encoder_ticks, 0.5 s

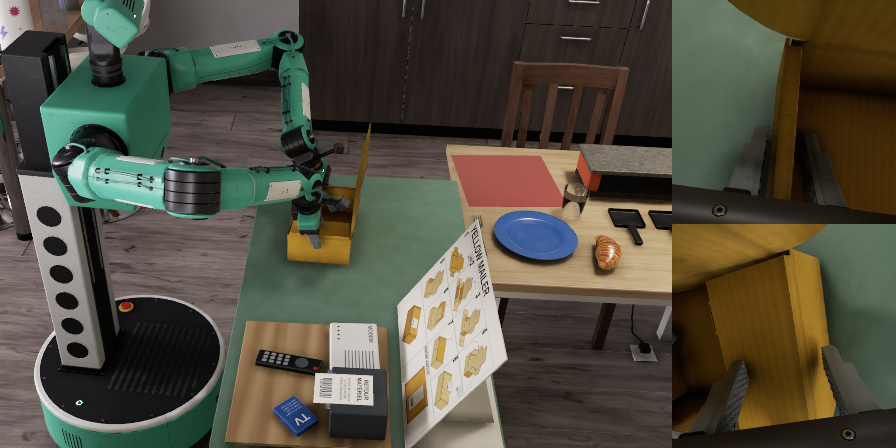R joints 114 36 -125 109 104 -42 64, 577 -102 81, 16 36 -92, 3 -93 -36, 61. L joints 93 35 -108 114 54 -70 87, 597 109 28, 50 -3 -87, -5 -100 0, 26. Torso joints 540. Base. Camera 731 -1631 1208, -6 81 -58, 99 10 4
3346,2458,623,3292,3228,1569,2773,61,3106,2443,820,3349,2664,1256,3038,26,540,0,0,2048

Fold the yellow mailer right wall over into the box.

3344,2386,623,3308,3016,1475,2970,60,3096,2443,811,3350,2631,1260,3053,26,538,0,0,2048
